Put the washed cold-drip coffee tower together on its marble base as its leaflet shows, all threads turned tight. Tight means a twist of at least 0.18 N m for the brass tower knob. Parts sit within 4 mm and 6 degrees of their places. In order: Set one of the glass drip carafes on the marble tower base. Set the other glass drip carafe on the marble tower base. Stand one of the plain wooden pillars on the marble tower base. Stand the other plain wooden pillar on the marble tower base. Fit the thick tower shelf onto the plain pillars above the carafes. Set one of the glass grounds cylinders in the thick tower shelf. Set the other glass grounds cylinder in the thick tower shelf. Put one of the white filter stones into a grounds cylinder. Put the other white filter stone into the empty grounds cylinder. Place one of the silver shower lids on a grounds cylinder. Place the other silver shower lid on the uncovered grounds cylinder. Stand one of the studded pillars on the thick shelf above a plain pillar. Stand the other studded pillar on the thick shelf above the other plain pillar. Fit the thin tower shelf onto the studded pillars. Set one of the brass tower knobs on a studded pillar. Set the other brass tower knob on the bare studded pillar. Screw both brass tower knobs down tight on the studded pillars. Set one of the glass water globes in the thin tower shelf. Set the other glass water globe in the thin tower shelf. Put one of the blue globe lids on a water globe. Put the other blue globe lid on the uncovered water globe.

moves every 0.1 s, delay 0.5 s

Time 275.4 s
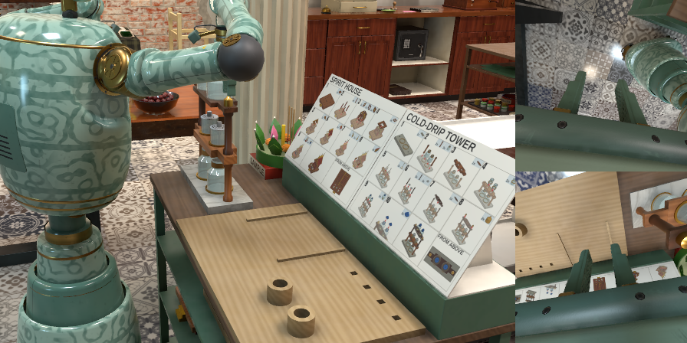C522 R482594612500600500467500594027e491558542 L360613748500600500539500408041e293575729

done
